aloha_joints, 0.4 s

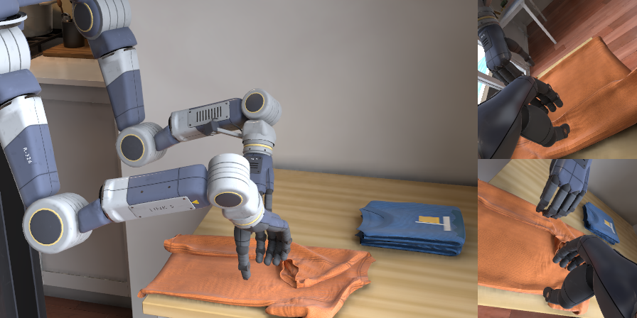R joints 25 34 -29 74 51 -91 -67, 515 -140 76, 0 0 -100, 24 97 0, 44, tips 15 17 124, 21 76 126, 4 76 125, -13 77 121, -27 79 110. L joints -25 26 19 83 28 -98 -72, 458 19 75, 1 0 -100, -9 100 0, 30, tips 15 -24 124, 21 -69 125, 4 -69 125, -13 -70 121, -28 -72 109. Torso joints 610. Base. Camera 789 -1219 707, -25 90 -36, 96 26 -1
[-0.443, 0.452, 0.340, 1.455, 0.488, -1.709, -1.252, 0.31, 0.015, -0.024, 0.124, 0.021, -0.069, 0.125, 0.004, -0.069, 0.125, -0.013, -0.070, 0.121, -0.028, -0.072, 0.109, 0.428, 0.595, -0.512, 1.294, 0.896, -1.581, -1.166, 0.46, 0.015, 0.017, 0.124, 0.021, 0.076, 0.126, 0.004, 0.076, 0.125, -0.013, 0.077, 0.121, -0.027, 0.079, 0.110, 0.610, 0.000, 0.000, 0.000]

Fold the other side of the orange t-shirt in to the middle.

[-0.607, 0.294, 0.296, 1.713, 0.484, -1.660, -0.974, 0.31, 0.015, -0.024, 0.124, 0.021, -0.069, 0.125, 0.004, -0.069, 0.125, -0.013, -0.070, 0.121, -0.028, -0.071, 0.109, 0.395, 0.745, -0.482, 1.120, 0.951, -1.595, -1.222, 0.46, 0.015, 0.017, 0.124, 0.021, 0.076, 0.126, 0.004, 0.077, 0.125, -0.013, 0.077, 0.121, -0.027, 0.079, 0.110, 0.610, 0.000, 0.000, 0.000]
